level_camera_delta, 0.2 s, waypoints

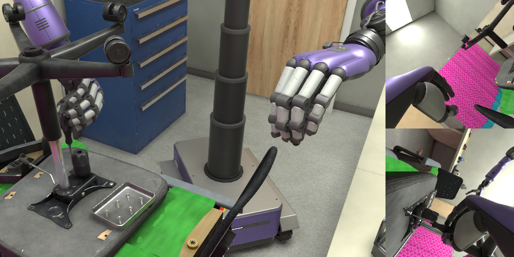R -378 691 1154, -21 22 -95, 97 -8 -24, 26, tips 27 55 217, 37 106 219, 7 109 219, -22 103 212, -48 107 191. L 226 483 796, -34 83 -43, 74 52 43, 30, tips 26 -54 218, 37 -110 219, 7 -110 219, -22 -111 213, -48 -115 191. Camera 1605, 1 52 86, 100 -2 0

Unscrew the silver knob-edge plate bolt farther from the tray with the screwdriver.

R504499501500517499486t504528491i499481494m500496498r500497499l500501500 L501499500500500501501t500500500i500500500m500500500r500500500l500499500
